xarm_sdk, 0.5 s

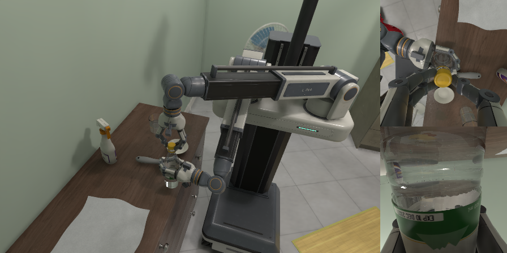R 427 -430 109, -17 -98 -1, 98 -17 0, 0, tips 0 -8 141, 12 -1 141, -12 -1 140. L 431 -385 222, 0 -1 -100, 14 -99 1, 20, tips 0 20 145, 12 -19 145, -12 -16 146. Camera 1055 -155 832, -76 -20 -62, -29 96 5
right.set_servo_cartesian([427.2, -430.2, 108.9, -163.6, 89.5, 96.4])
right.set_gripper_position(0)
right.move_thumb(0.0, -7.6, 140.5)
right.move_index(11.5, -1.0, 140.7)
right.move_middle(-11.5, -1.1, 140.2)
left.set_servo_cartesian([431.3, -384.6, 222.1, 179.3, -0.1, 7.9])
left.set_gripper_position(133)
left.move_thumb(0.0, 19.5, 144.7)
left.move_index(11.5, -18.8, 144.8)
left.move_middle(-11.5, -15.9, 145.6)

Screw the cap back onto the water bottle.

right.set_servo_cartesian([426.7, -429.9, 107.0, -129.6, 89.6, 130.4])
right.move_thumb(0.0, 17.9, 125.1)
right.move_index(11.5, -17.0, 132.2)
right.move_middle(-11.5, -15.8, 132.2)
left.set_servo_cartesian([431.5, -383.2, 217.6, 179.5, -0.1, -12.5])
left.set_gripper_position(35)
left.move_thumb(0.0, -13.9, 126.7)
left.move_index(11.5, 11.2, 129.8)
left.move_middle(-11.5, 9.8, 133.1)
